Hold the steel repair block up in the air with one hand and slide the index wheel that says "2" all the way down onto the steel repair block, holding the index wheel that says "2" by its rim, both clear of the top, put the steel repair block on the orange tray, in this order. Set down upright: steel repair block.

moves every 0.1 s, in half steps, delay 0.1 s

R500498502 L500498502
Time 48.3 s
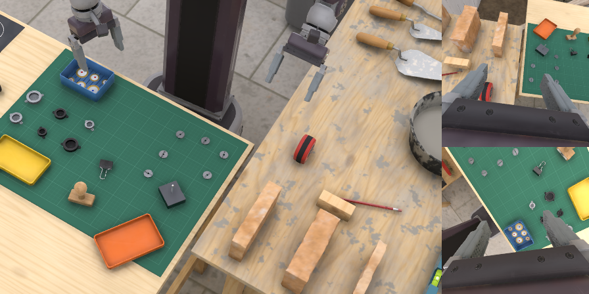C557 R462855532520597483423505436094e456739577 L573850512464565433413503550094e583745561

R502502498498500500500 L490500496500502500500
R508506489496500497494 L477506490500506500500
R518512475493498495500 L457512477500512500500
R528518462489496490494 L439518464500518502500
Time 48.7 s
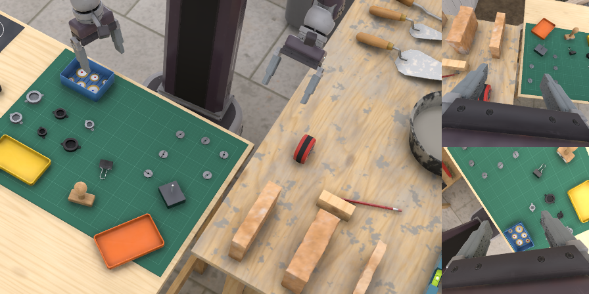C557 R463856530521596482424504436088e456740576 L570851511462565435415503552094e582746560

R536524449486496488500 L424524454500522502500
R544528440484498487494 L417526450500522502497
R546530436482496487500 L413528450500524502500
R546530438480496485494 L415526450500524502500
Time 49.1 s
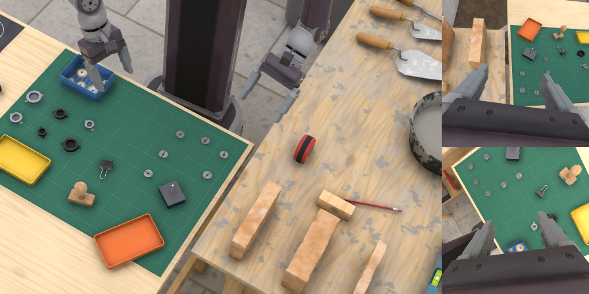C557 R471862518529592474426504433076e458748572 L554857500452565442424502565091e576751549

R546530438480496485500 L417526450500524502500
R546530440480496485494 L416528452498524502500
R546532440480496487500 L416530454498524502500
R545536442480496487496 L416532452500524502497
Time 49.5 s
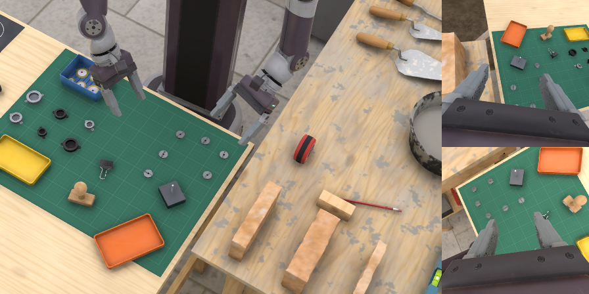C557 R481869505539585464428503430064e461761567 L536864489441565451437501578091e567758537

R543536448482498487500 L422534455500522502500
R538534453482498487500 L425538460500522502500
R530526466485498490500 L438534468498518502500
R520518479489498492500 L457524479498514500500
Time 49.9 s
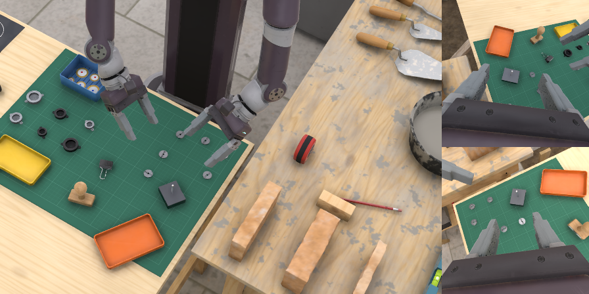C557 R490877494546577455430501429060e463776563 L520872480433564463451499587088e558768527

R512508490 L477512490
R504502499496500497497
hold
L500498502
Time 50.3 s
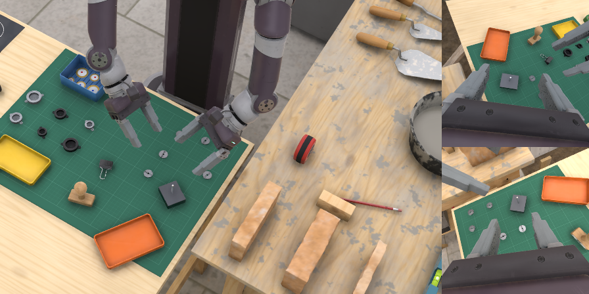C557 R492879492549574453431500428057e464782562 L516874478432564465455500589088e555773523

L498498502
hold
hold
hold
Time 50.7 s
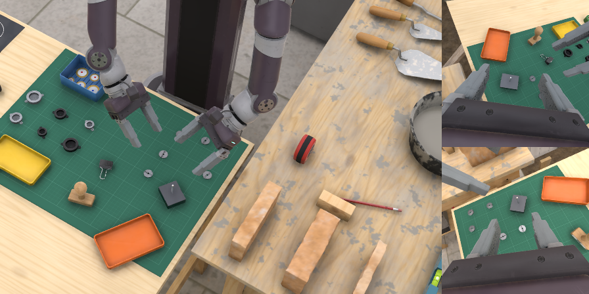C557 R492879492549573453431500428057e464782562 L516874477432564465454500589088e554773523

hold
hold
L499496504
R497496504
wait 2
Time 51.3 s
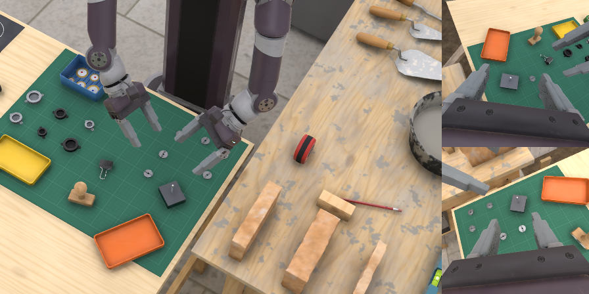C557 R492879492549573453430500428057e464782562 L516874478432564465454500589088e555773523

L499498504
hold
R500502502 L499502504
R500514502e502520502 L497514504e500520498
R499532504e502536502 L498532502e500536498
R499546504e500548500 L500546502e501548496
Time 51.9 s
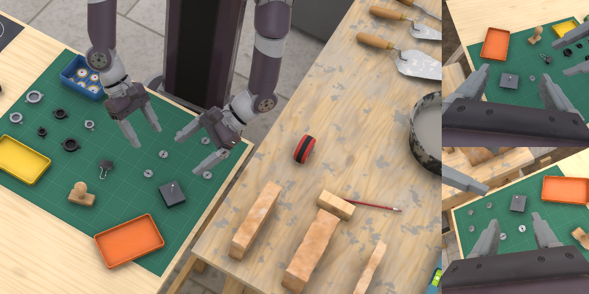C557 R492880492549573453431500428057e464784562 L516876478432564465454500589088e555774523

R500550502e500552498 L500548502e501552496
R500550502e500554498 L500548502e500552498
R500548502e500550500 L500546502e500552498
R499542504e500546500 L499542504e500548500
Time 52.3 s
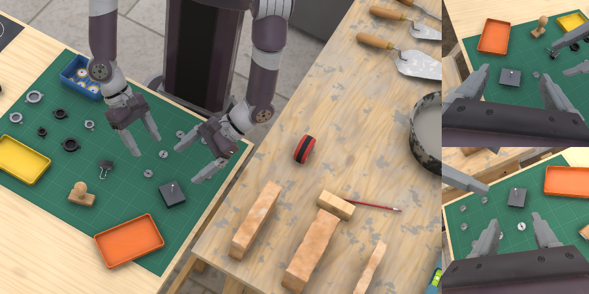C557 R492891492549574453431500428057e464794562 L516887478432564465454500589088e555785523

R499542504e500544500 L497542504e500548500
R498534502e500538500 L498534502e500540500
R498522502e500526500 L500520502e502528502
hold
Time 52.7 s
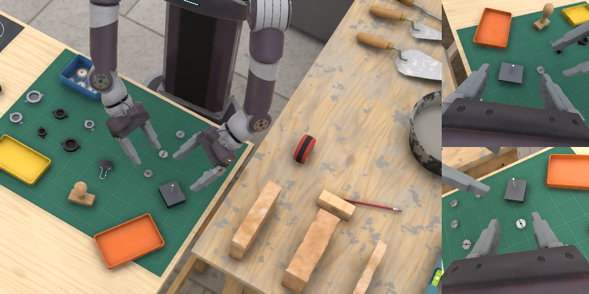C557 R492900492549573453430500428057e464804563 L516896478432564465454500589088e554794523

hold
hold
hold
R500498502
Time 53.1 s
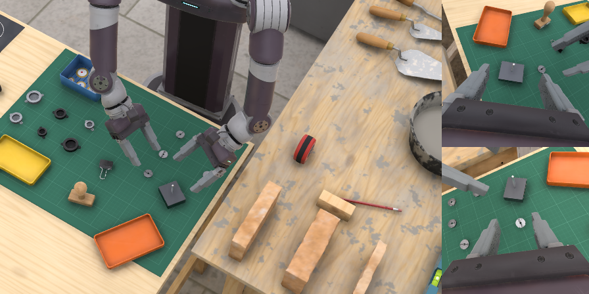C557 R492902492549573453430500428057e464805563 L516897478432564465454500589088e555795524

R500504500500500500493 L496506499500500500496
R505520493 L492522497
R508538485500500500487 L487542494500502500490
R509554481 L483564489
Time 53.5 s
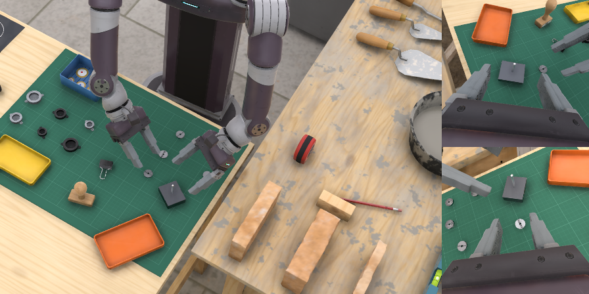C557 R493905491549574453431500428037e464807562 L515900477432564465455500589076e554797523

R508554485 L481568489500500500497
R505540493 L487552494
R500520498 L494530499
hold
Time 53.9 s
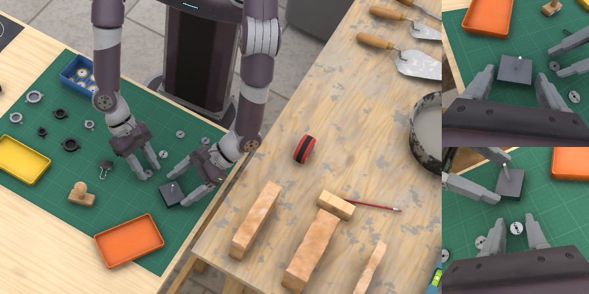C557 R494915487549574454431501428036e465817559 L512913475431564466455499590073e552810520

R500498502498500500497
hold
hold
L498498502
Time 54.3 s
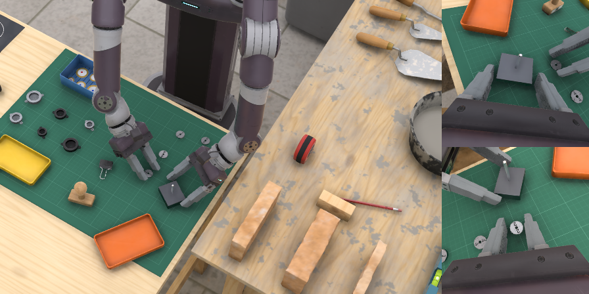C557 R494915487549573453431500428033e465819559 L512913475431564466455500589073e552812519

hold
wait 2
R500498502500500500494 L500498502500500500489
hold
hold
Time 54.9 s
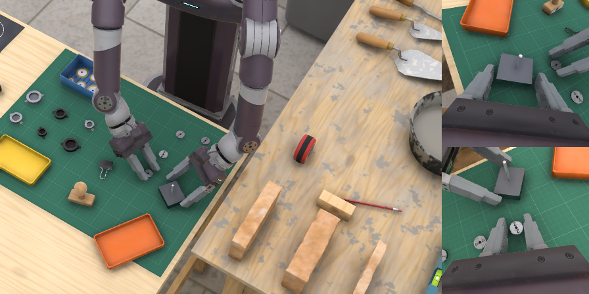C557 R494915487549573453431500428027e465819559 L512913475431564466455500589062e552812519

hold
R500498502500500500487 L500498502498500500487
hold
L499498504500500500500
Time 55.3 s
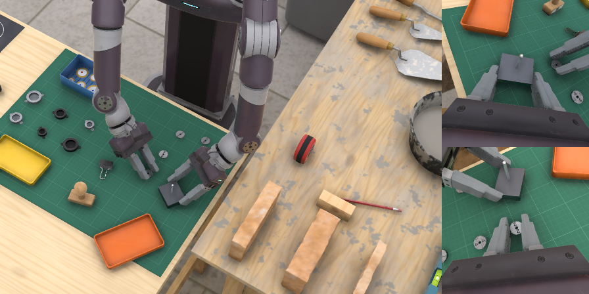C557 R494915487549573453431500428023e465819559 L512913475431564466455500589059e552812519

hold
R500494502 L500496502
R500484502 L500490502
R499466504 L499478504498504500500
R499442504 L497460504498508500500
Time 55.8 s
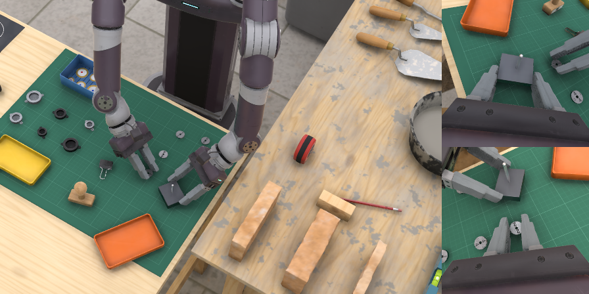C557 R494914487549574453431500428023e465818559 L512913475432564466455500589059e552811519

R498426502 L493448503500514502500
R492416497500498500500 L484438501500520502500
R483414491500496500500 L469438501500522502500
R472412483 L452442497500524502500
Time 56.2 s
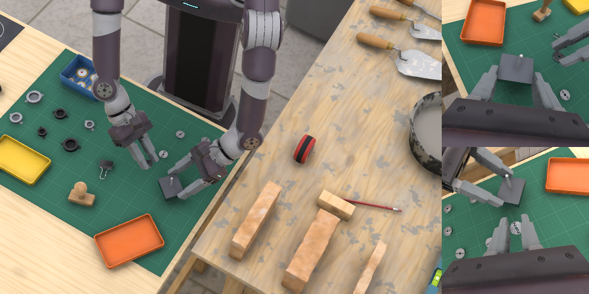C557 R494900487549573453431500428023e465805560 L510904475429564473464500593059e552804519

R464410474502498500500 L442450495498524502500
R463414468502498500500 L440458495498522502500
R473432465 L450466496500518502500
R495464469500498500500 L466474499500512502500
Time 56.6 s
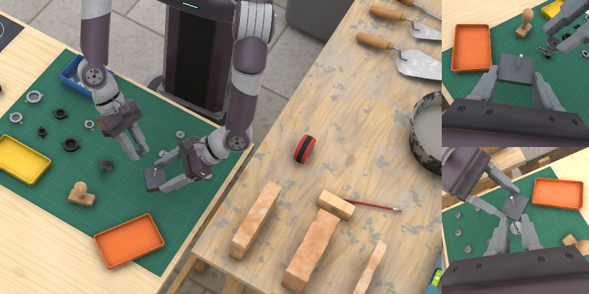C557 R487882481550574454432500427023e461792559 L499894474425564485480500598059e546798518

R510488477 L482482501500506502500
R508498489
R502498498 L497494504
hold
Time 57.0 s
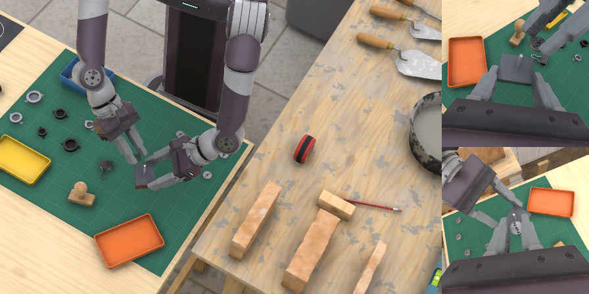C557 R487878476550574455433500426023e461792557 L495891474424564490486499599059e543796518

hold
L500496502
R500498502500498500500
R507496497
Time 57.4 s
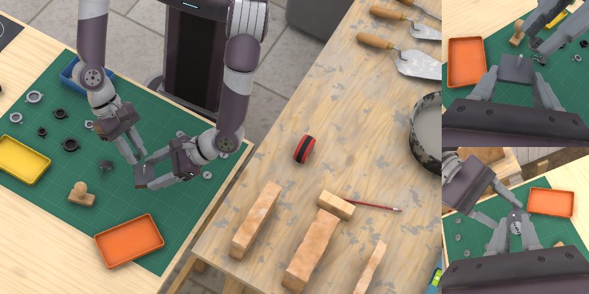C557 R487878475550574454433500426023e461792557 L494891474424564490486499599059e543796518

R515494492502500502500
R520494489503500505500
R520496487
R516500490502500502500
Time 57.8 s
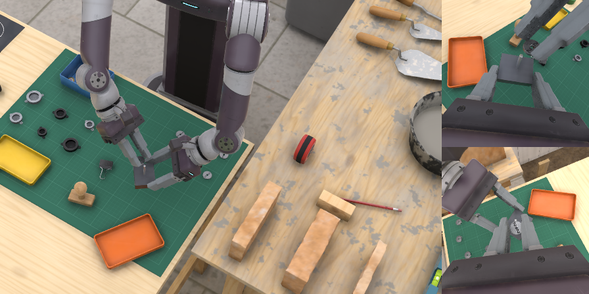C557 R491877473549575456433500426023e463793555 L494891474424564490486499599059e543796518

R509502497
R502502502
R500502502
hold
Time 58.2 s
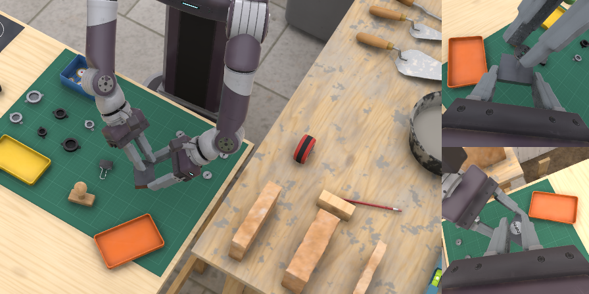C557 R493878472548576457433500426023e464794554 L494891474424564490486499599059e543796518

R499502504
R499502504
hold
R499500504
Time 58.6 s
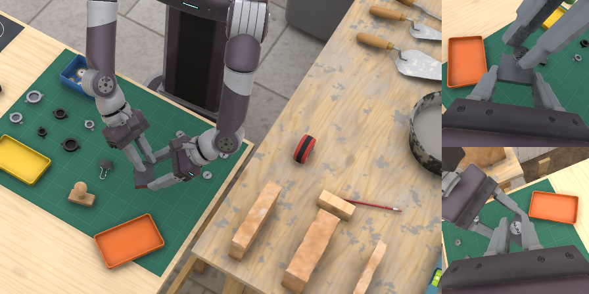C557 R493879471548576457433500426023e464794554 L494891474424564490486499599059e543797518

hold
R499500506
R497500506
hold
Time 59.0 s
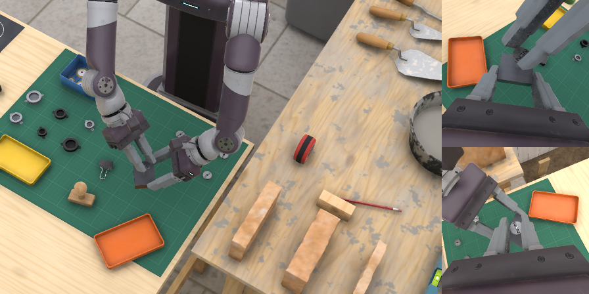C557 R493879472548576456433500426023e464795554 L494891474424564490486500599059e543796518

R497500504
hold
R500498502
hold
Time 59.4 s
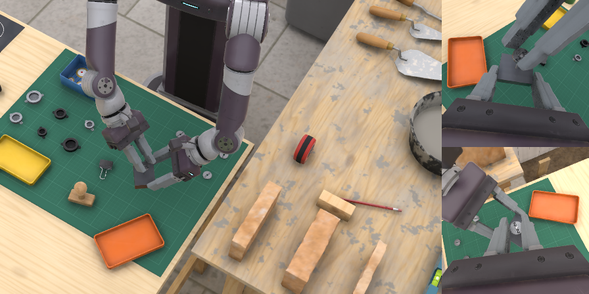C557 R493880471549576457433500426023e464795554 L494891474424564490486500599059e543796518

R499498504
hold
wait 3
R497502504
R497506504
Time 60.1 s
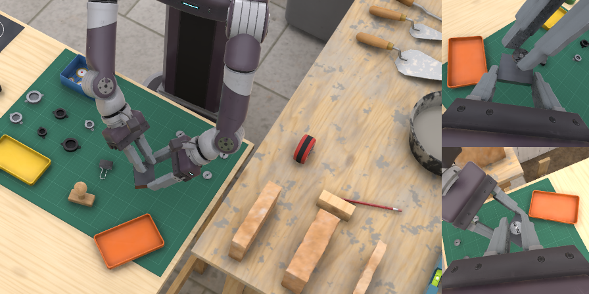C557 R493880471548576457433500426023e464795554 L494891474424564490486499599059e543796518

R497508504
R499508504
R499508504
R499508504
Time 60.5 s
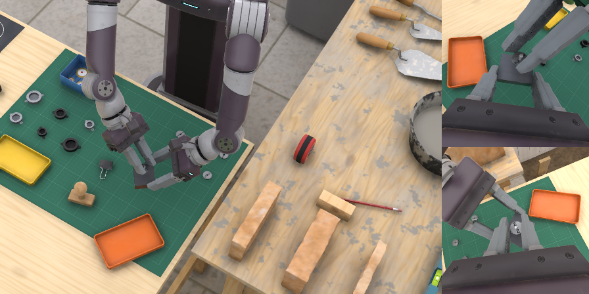C557 R493882471549576457433500426023e464797553 L494891474424564490486499599059e543796518

R499510504
R497510504
R497508504
R497508504
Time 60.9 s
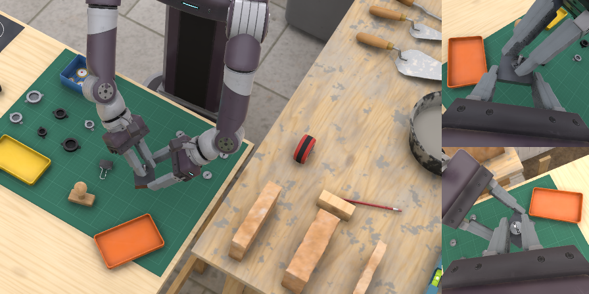C557 R493884471549576457433500426023e464799553 L494891474424564490486499599059e543796518

R499508504
R499510504
R499508504
R497508504
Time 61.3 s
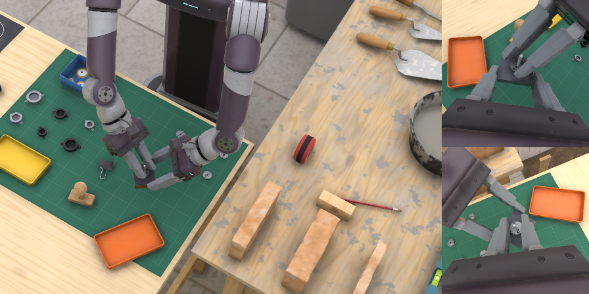C557 R493887471548576457433500426023e464800552 L494891474424564490486499599059e543796518

R497508504
R497506504
R499502504
R499500504
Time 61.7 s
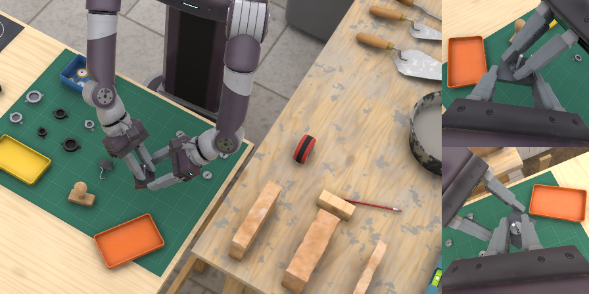C557 R493889471549576457433500426023e464802552 L494892474424564490486499599059e543797518

hold
hold
R497500504500500500510
R497500504500500500507
hold
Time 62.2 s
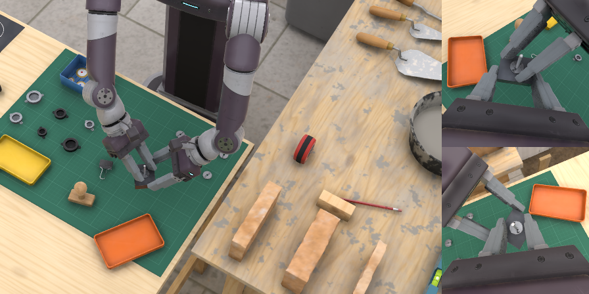C557 R493889471549576457433500426032e464802552 L494892474424564490486499599059e543797518

hold
R497494508
R490486513
R481476519
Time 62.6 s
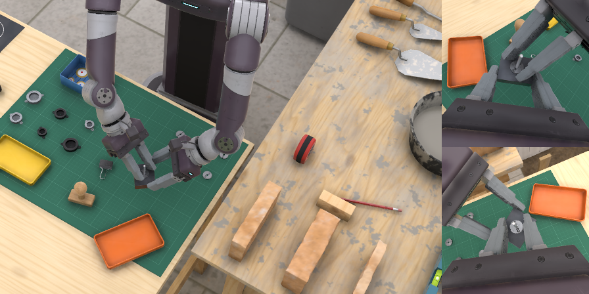C557 R492888472548576457433500426030e464801553 L494891474424564490486499599059e543796518

R474466526500502500500
R468460535500506500527 L499496496
R464454549500514500500 L497498481498496502500
R462452559500520500540 L494500461498490502500
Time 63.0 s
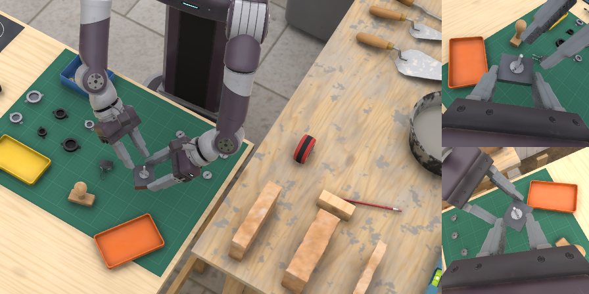C557 R486882478547576455430500428053e462794556 L494891472424564489486500599059e543797518

R464452563502522500527 L490502436498484500500
R467460556502520500516 L489506417500480500500
R475472541502516500500 L490514411500476500500
R486484526502510500500 L491526418498474500500
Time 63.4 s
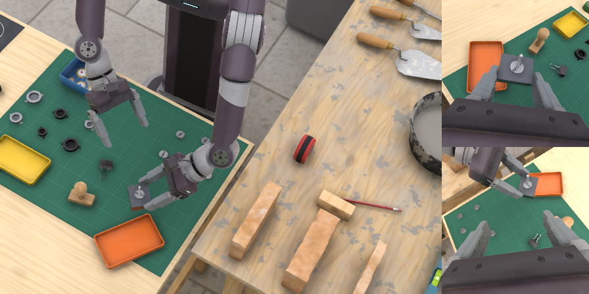C557 R479873490539576448420500440094e460780568 L492893458426564481474499597059e542803514

L492540432498474500500
R499496506 L496544451498478502500
L500538474498484502500
L502524490498490500500
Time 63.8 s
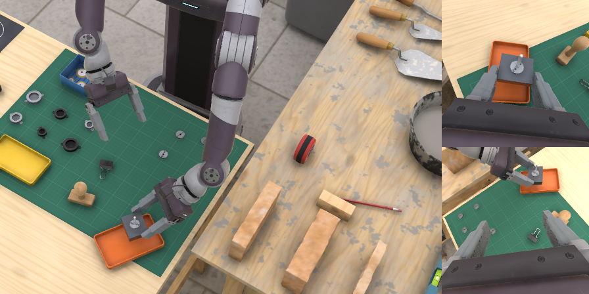C557 R478872491537576447418500442094e460777571 L490903444430564469459500591059e539816511

hold
L499498504
hold
hold
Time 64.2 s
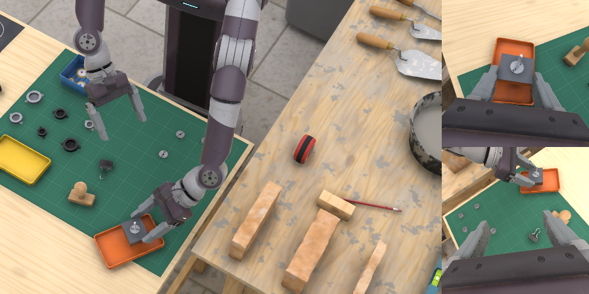C557 R478871492537576448419500442094e460777571 L490905444431565467457500590059e539819512

L500498502
L500500500
L500504500
L500506500
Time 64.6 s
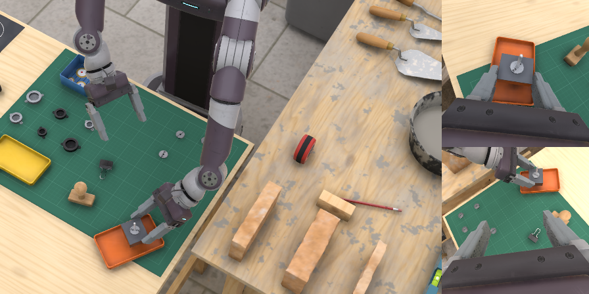C557 R478871491537576448419500442094e460777571 L490906443431565467457500590059e539820511

L500506500
L500504500
L500506502
L500506502
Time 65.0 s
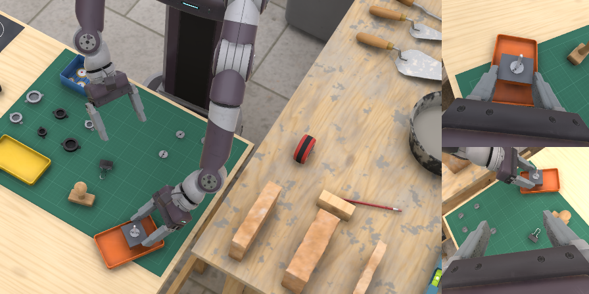C557 R478871491537576448419500442094e460777571 L490909443431565467457500590059e539823511

L500504502
L499506504
L499504504
L499506504
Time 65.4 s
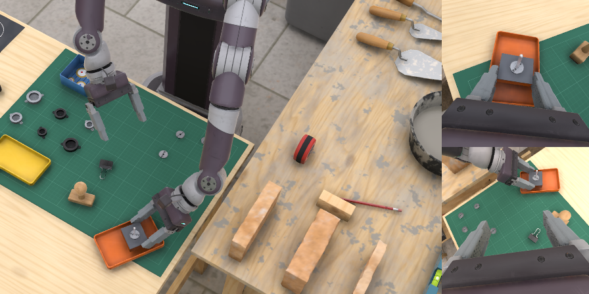C557 R478871491537576448419500442094e460777571 L490911443431565467457500590059e539825511

L500504502
L500504502
L500502502
L499494504
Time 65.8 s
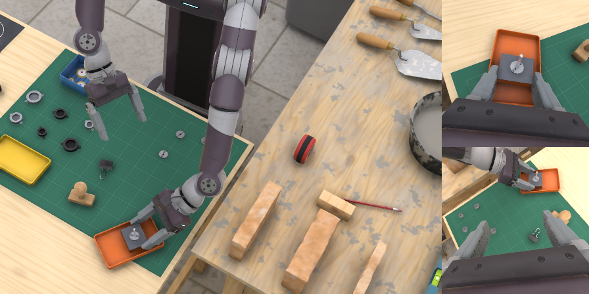C557 R478871492537576448419500442094e460777571 L490912442431564467457500590059e539827512

hold
hold
hold
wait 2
L502496502
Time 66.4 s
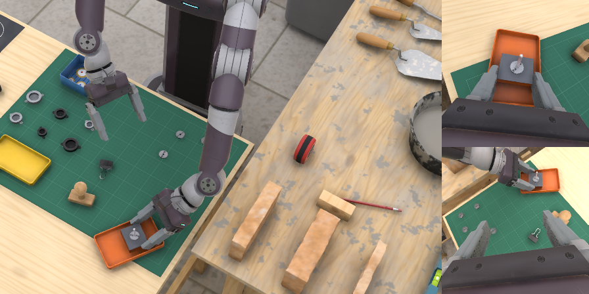C557 R478871491537576448419500442094e460777571 L490912443431565467457500590059e539827512

L500500502500500500510
L500500502500500500506
L499500504
hold
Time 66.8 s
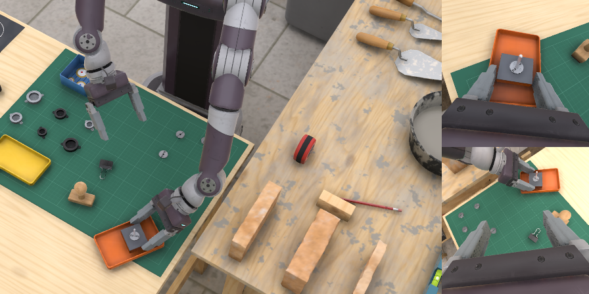C557 R478871492537576448419500442094e460777571 L490912443431565467457500590065e539828511

L499496504
L499480504
L505462505498500500511
L526444514
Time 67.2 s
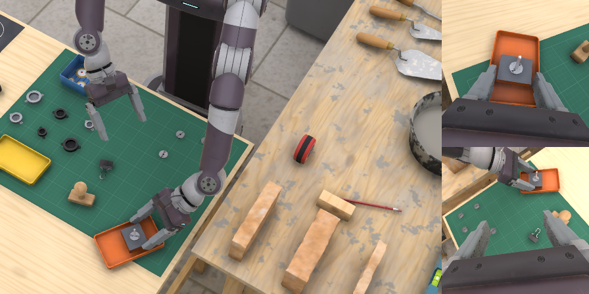C557 R478872491537576448419500442094e460777571 L490910443431564467457500590065e539826511

L549432526500500500519
L563428534
L567432537502502500505
L556444533
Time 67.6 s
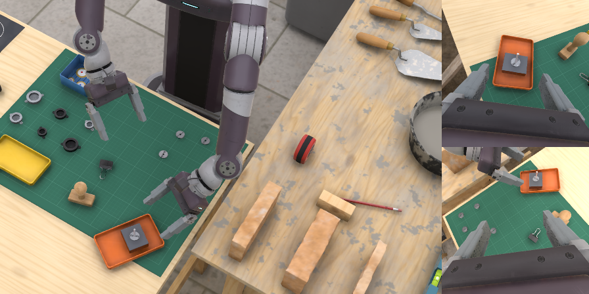C557 R478871492538576448419500442094e460777571 L501897448431564466456501590094e544810513

L539462524
L518480513
L505492505
hold
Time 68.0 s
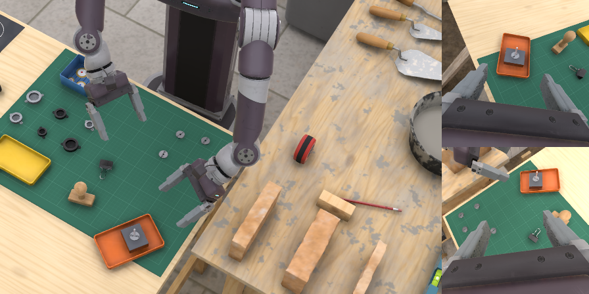C557 R478871492537576448419500442094e460777571 L508890451431564467457500590094e550800515

hold
hold
hold
hold
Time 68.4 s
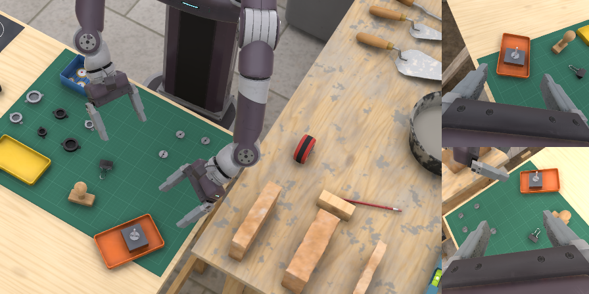C557 R478871492537576448419500442094e460777571 L508890451431564467457500590094e550800515

hold
hold
hold
hold
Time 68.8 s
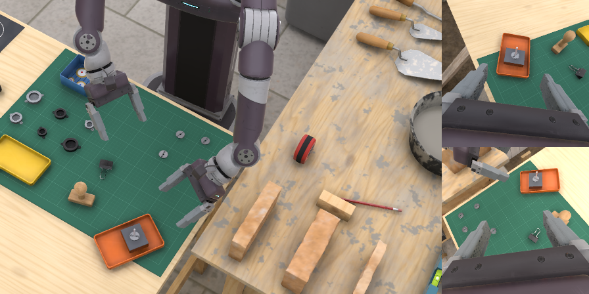C557 R478871492537576448419500442094e460777571 L508890451431564467457500590094e550800515

done
